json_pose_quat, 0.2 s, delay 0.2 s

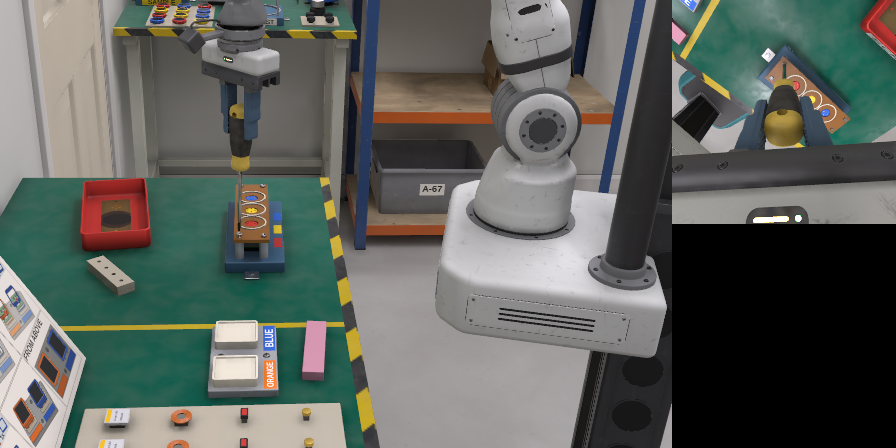R 482 78 236, 1 0 -100, 89 -46 0, 31. Base. Camera 135 1241 691, 15 -88 -45, -98 -19 4
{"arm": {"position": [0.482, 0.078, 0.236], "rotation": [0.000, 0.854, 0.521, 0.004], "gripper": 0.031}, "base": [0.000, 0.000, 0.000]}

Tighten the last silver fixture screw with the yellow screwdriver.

{"arm": {"position": [0.485, 0.077, 0.236], "rotation": [0.001, 0.528, 0.849, 0.001], "gripper": 0.000}}
